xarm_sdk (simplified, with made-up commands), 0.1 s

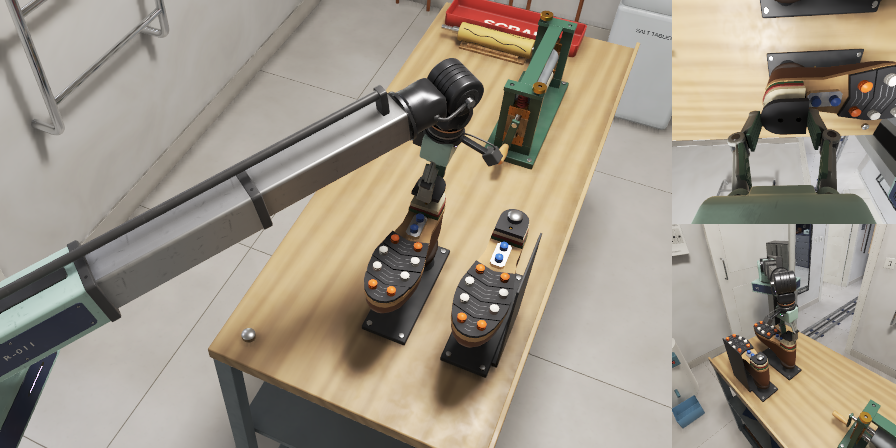R 775 559 229, -8 3 -100, -31 -95 0, 58. Base. Camera 740 -410 1210, -10 65 -75, 99 13 -1
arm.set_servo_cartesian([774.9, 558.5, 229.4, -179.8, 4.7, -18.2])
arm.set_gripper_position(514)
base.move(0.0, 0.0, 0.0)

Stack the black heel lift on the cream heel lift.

arm.set_servo_cartesian([775.8, 558.0, 228.4, -180.1, 5.3, -17.7])
arm.set_gripper_position(430)
base.move(-0.1, 0.1, 0.0)
